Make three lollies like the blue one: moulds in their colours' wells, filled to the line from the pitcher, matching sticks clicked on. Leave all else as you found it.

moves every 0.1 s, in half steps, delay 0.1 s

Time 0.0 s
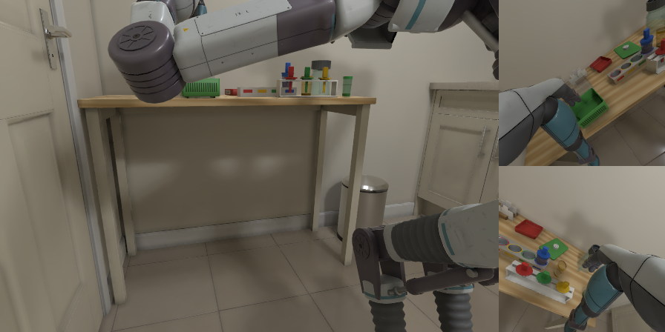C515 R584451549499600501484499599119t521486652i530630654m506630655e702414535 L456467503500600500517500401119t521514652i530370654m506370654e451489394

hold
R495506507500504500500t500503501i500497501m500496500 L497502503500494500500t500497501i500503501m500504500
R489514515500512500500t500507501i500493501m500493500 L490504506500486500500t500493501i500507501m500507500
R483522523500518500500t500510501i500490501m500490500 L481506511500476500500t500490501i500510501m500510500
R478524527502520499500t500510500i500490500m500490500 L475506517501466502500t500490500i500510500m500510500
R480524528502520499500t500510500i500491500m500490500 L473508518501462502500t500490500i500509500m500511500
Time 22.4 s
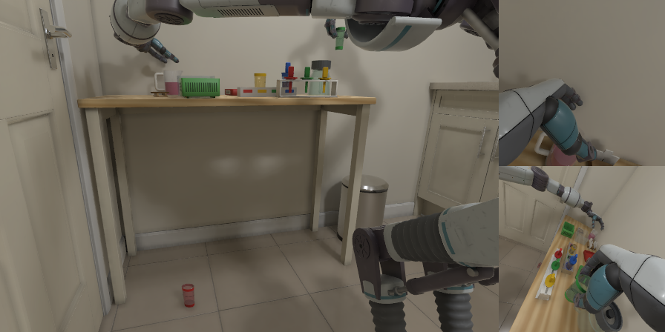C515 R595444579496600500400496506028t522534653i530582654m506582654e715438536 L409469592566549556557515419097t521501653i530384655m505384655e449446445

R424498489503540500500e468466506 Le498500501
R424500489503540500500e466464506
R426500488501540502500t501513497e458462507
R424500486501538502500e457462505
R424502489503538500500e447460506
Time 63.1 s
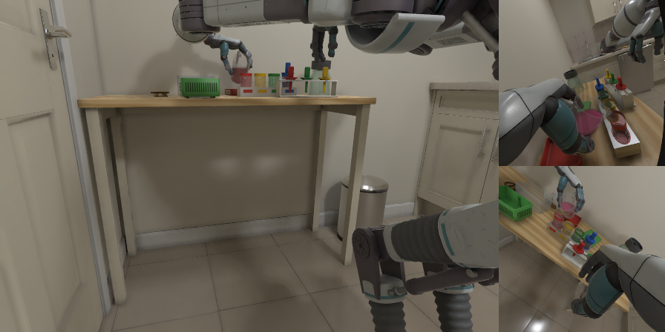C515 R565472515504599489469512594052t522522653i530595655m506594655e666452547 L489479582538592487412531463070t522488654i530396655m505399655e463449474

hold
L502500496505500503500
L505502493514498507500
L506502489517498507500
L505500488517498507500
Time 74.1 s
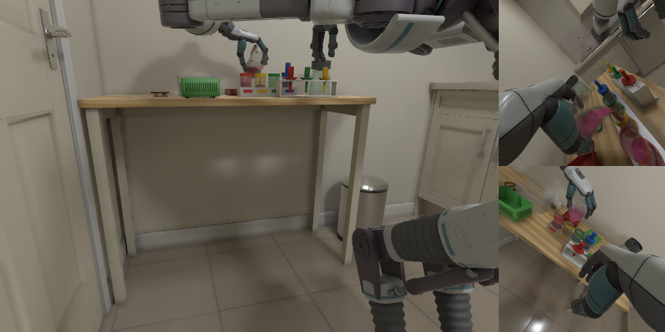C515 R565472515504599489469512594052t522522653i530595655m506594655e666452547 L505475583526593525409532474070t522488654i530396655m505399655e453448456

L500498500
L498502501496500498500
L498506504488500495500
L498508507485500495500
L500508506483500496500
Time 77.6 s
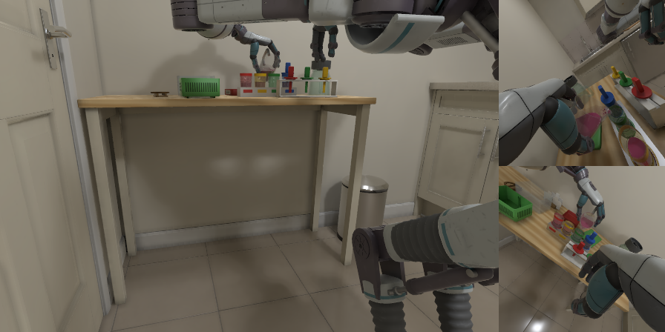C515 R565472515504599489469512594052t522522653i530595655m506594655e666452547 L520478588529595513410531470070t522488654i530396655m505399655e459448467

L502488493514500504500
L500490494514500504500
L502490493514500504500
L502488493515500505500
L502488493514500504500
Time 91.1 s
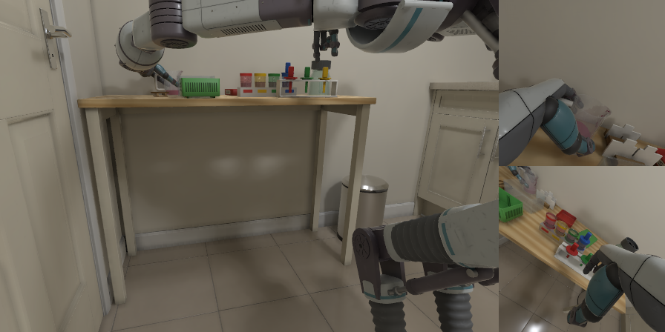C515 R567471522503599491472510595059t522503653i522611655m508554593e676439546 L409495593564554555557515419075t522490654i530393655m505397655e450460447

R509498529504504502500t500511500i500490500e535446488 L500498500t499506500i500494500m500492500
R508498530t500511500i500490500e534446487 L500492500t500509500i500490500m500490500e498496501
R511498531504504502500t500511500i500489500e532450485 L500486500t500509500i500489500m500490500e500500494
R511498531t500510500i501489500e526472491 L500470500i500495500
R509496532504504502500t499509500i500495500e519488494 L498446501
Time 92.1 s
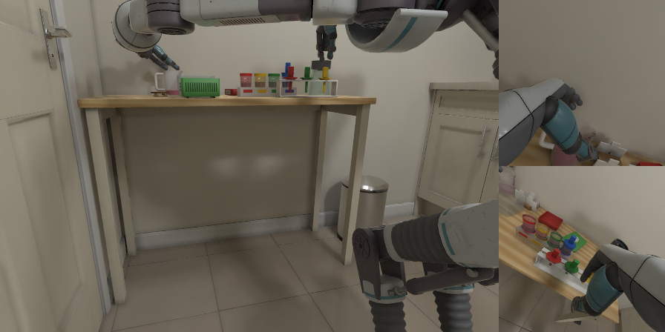C515 R572471538501600496478504597021t522528653i523585654m508554592e688425542 L410473592564554555557515419097t521501654i530383655m505383655e449452445

R506498529504504502500t500507499i500495499m500500498 L514478422
R508500528t500501500i500501500m500500501 L511504421
R509498529504502502500 L510508441
R510498533504504502500m500500502e515494495 L506508471
R510500533503504500500 L503504492
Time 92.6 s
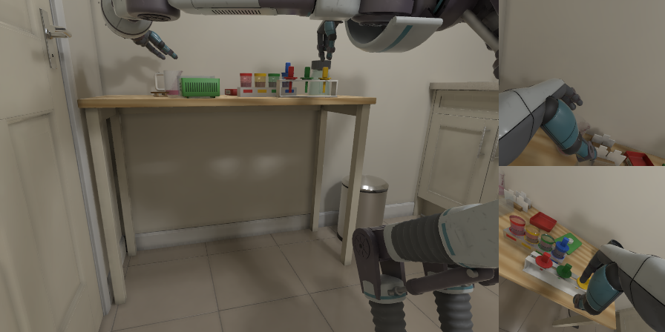C515 R574470545500600499480501598017t522532653i523583654m509555593e692426541 L412466576563554555557515419097t521500654i530383655m505383655e445449424

R508500530503504500500
R506500529503504500500
R508498530504504502500
R509496529
R511498531504502502500
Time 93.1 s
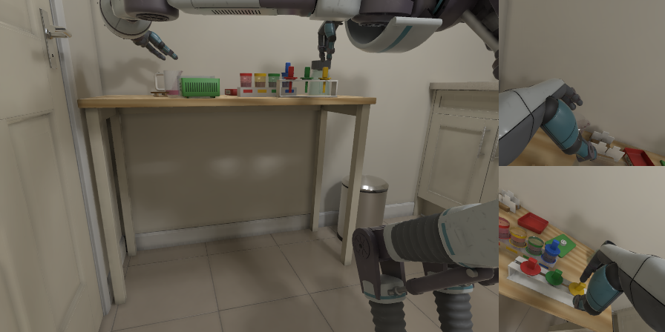C515 R576470554499600501484499599018t521531653i523584654m509555593e695426541 L412467575564554555557515419097t521500654i530383655m505383655e445450423

R511498531504504502500
R509500529503504500500
R505500524503504500500
R503500516
hold
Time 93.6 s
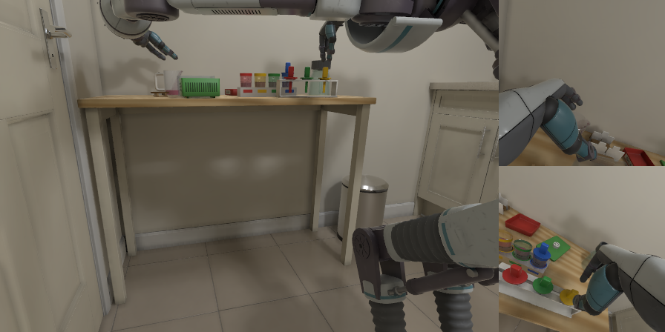C515 R579469561499600504487496599018t521531653i523584654m509555593e697427540 L412467575564554555557515419097t521500654i530383655m505383655e445450423

hold
hold
hold
R500516500e500502500
R500536500t500502500e505512503
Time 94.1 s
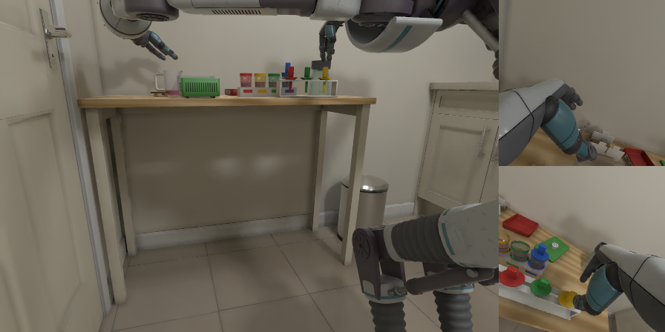C515 R579469562499600504487496599018t521531653i523584654m509555593e698428540 L412467575564554555557515419097t521500654i530383655m505383655e445450423

R502554499t500505500i500497500e505522503
R502558499500498500500
R502554499t500504500i500496500
R502540499t500503500i500496500
R500520500t499503500
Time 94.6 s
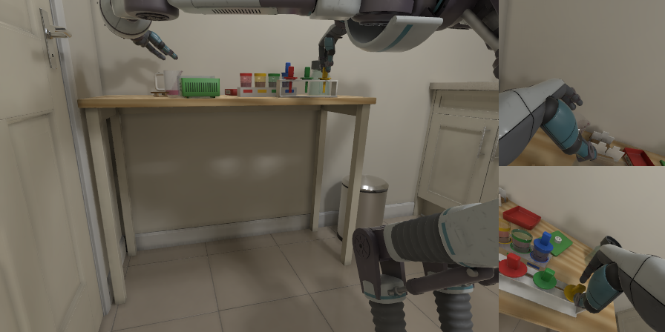C515 R579481562499600504486496599012t522536653i523581655m509554593e698433541 L412467575564554555557515419097t521500654i530383655m505383655e445449423

Rt499503500i500496500
Rt500503500i501496500
Rt500503500i500496500
Rt500503500i500496500
Rt500503500i500496500
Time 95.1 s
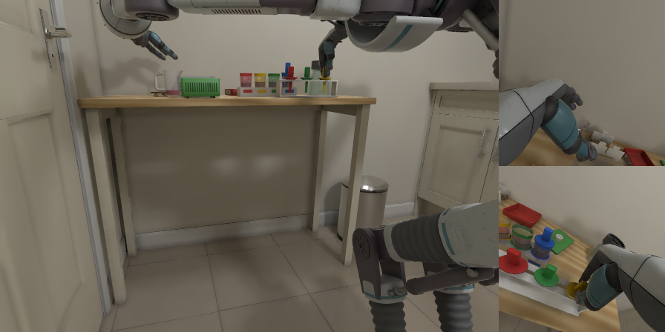C515 R579484562499600504486496599004t521540653i524575655m509555593e699435542 L412467575564554555557515419097t521500654i530383655m505383655e445449423

Rt500504500i500496500
Rt500504500i500496500
Rt501507498i501493498m500500499
Rt502519493i503481492m500500496
R500482500t504530487i506470486
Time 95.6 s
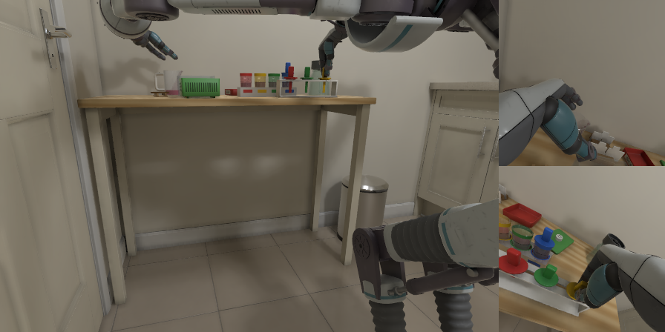C515 R579484562499600504486496599000t521543653i524572655m509555593e699435542 L412467575564554555557515419097t521500654i530383655m505383655e445449423

R498454501t504530487i506470486m500500496
R498420501t504531487i506469485m500500496e498456494
R497398500m500500496e491442489
R474400501m500500496e471442494
R442420503m500500496e438452501
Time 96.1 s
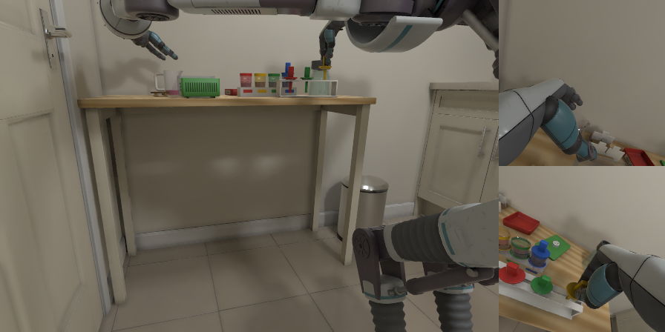C515 R579470562499600504486496599000t521545652i525570654m509555586e698427540 L412467575564554555557515419097t521500654i530383655m505383655e445450423

R409448505e406464507
R390474505m500500496e390474508
R385488505
R385490505
R386488503m500501498e387488495
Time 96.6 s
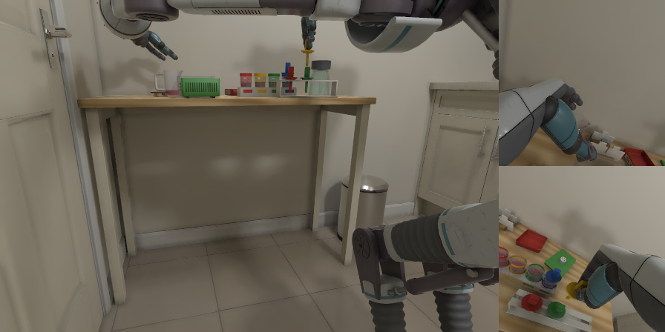C515 R557457563499600503486497599000t521545652i525570654m509555580e675418542 L412467575564554555557515419097t521500654i530383655m505383655e445449423

R386488503e389484488
R385488505e391490484
R385488505501500502500e389494479
R390502505e396492474
R398518504e404494472
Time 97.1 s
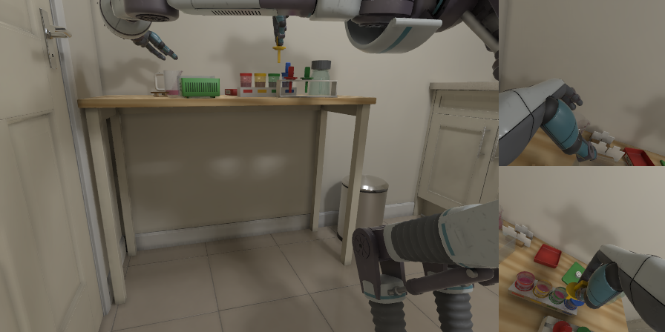C515 R527454565500600503486497599000t521545652i525570654m509556578e646416539 L412467575564554555557515419097t521500654i530383655m505383655e445450423

R426554503e432518485
R462584502e470536502
R491596502
R503576503
R501544502
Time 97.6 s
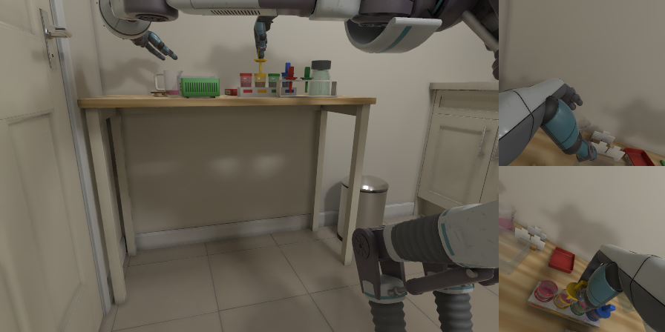C515 R511468565500600503486497599000t521545652i525570654m509556578e631421536 L412467575564554555557515419097t521500654i530383655m505383655e445450423

hold
Rt506530487
R502500499
hold
hold
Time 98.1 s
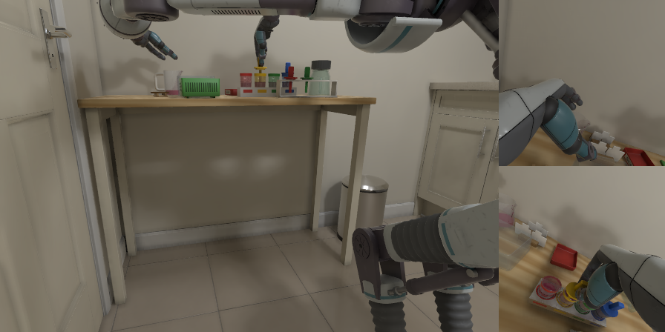C515 R511474565499600504486496599000t521545652i525570654m509556578e631424537 L412467575564554555557515419097t521500654i530383655m505383655e445450423

hold
hold
R498504501502504499500
R498508501504508499500
R497510500504510499500
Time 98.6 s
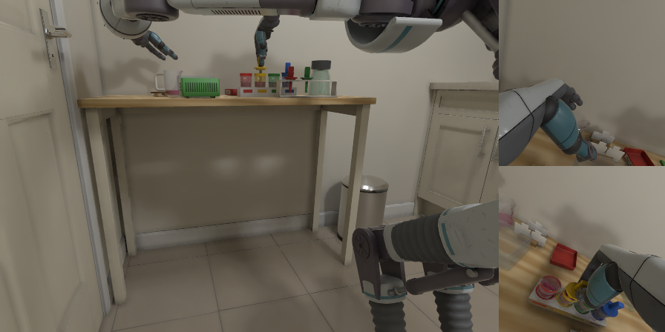C515 R511474566499600504487496599000t521545652i525571654m509556578e631424537 L412467575564554555557515419097t521500654i530383655m505383655e445450423

R499510498504508499500
R499514498
R500518500
R500522500e501506502
R500524500e498506501
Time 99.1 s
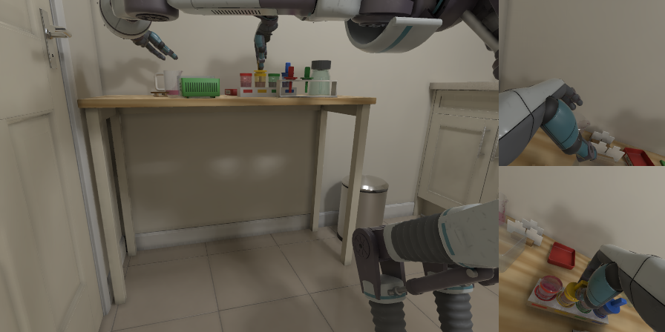C515 R511478566500600507493493599000t521545652i525571654m509556578e629425537 L412467575564554555557515419097t521500654i530383655m505383655e445450423

R500522500e496508501
R500530500e497512503
Rt504530487
hold
hold
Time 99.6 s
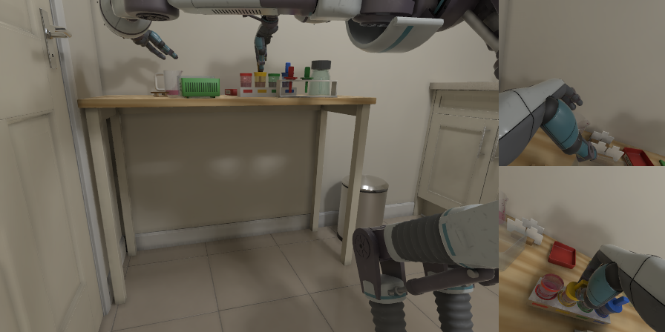C515 R511479565500600508493492599000t521546652i525571654m509556578e629425537 L413466575564554555557515419097t521500654i530383655m505383655e445450423

hold
hold
R500514503t502515495i503483494
R500502503t501500500i500499500
R500500503t500499500i499500500
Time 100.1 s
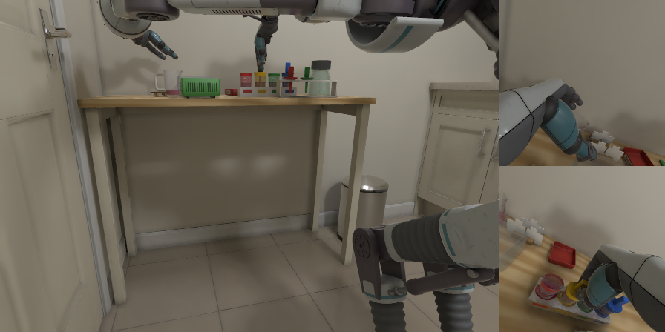C515 R511479565500600507493493599000t521546652i525571655m509556578e629425537 L412466575564554555557515419097t521500654i530383655m505383655e445450423

R500500500i500501500
R500496500t500500499i500501499
R500490500
R500470500t500496500i499504500m500500501
R500448500t500491501i498509500m500500502
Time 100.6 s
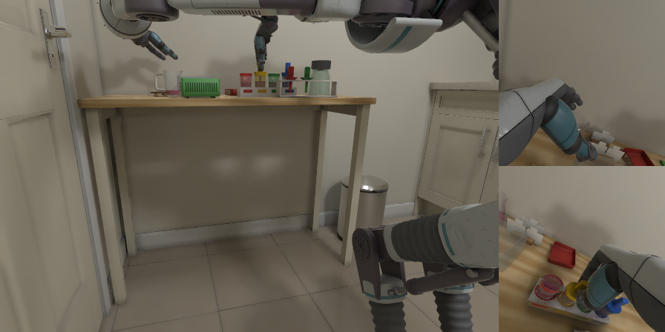C515 R511478566500600507493493599002t521543652i525574654m509556578e629425537 L412467575564554555557515419097t521500654i530383655m505383655e445450423

R507422499t500488501i498511500m500499509e508458491
R519412497m500499506e516450491 L502500499
R550436494t501496500m500499508e549464505
R580476489498498501500m500500506e578484520
R600508487m500500506e600498527
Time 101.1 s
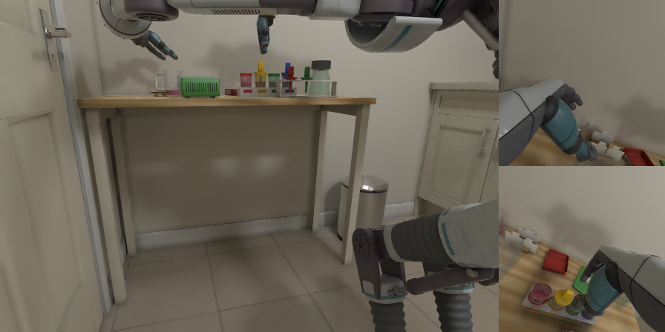C515 R515461565500600507493493599019t521531653i523585654m509554587e633416536 L412467575564554555557515419097t521500654i530383655m505383655e445449423

R604516486497498500500e603502524
R603524482496498498500e603510522
R602526480496498498500e602512517
R601528482497498500500
R598524484497498500500
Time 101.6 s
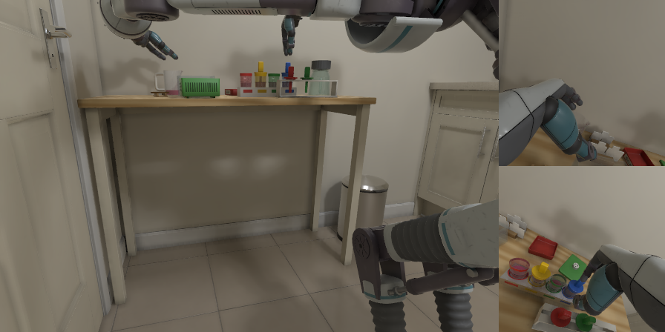C515 R541464560499600506490494599019t522531653i522586654m509554592e659417541 L412467575564554555557515419097t521500654i530383655m505383655e445450423

R580520489
R556514491e555504500
R527510495
R509504498
R500500500499500498500
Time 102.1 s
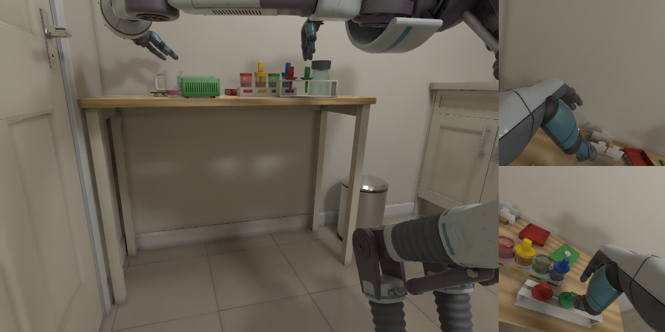C515 R559469557498600505490495599019t522531653i522586654m509554592e677420542 L413467575564554555557515419097t521500654i530383655m505383655e445450423

hold
hold
R502518499
R502538499
R501558502500498500500t500504500i501496500
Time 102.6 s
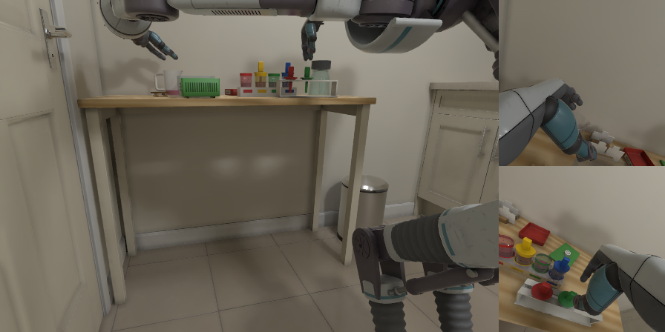C515 R559470557499600505489495599019t522531653i522586654m509554592e677420542 L412467575564554555557515419097t521500654i530383655m505383655e445450423

R501562502
R501554502i500496500e502524506
R502540499t500503500i500497500
R502520499i500496500
Rt499503500
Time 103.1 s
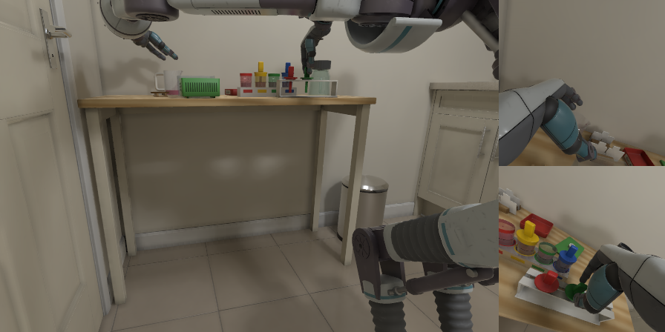C515 R559483557499600505489495599012t522535653i523581655m509554592e677427544 L412467575564554555557515419097t521500654i530383655m505383655e445450423

Rt499503500i500496500
Rt500503500i501496500
Rt500503500i500496500
Rt500503500i500496500
Rt500503500i500496500
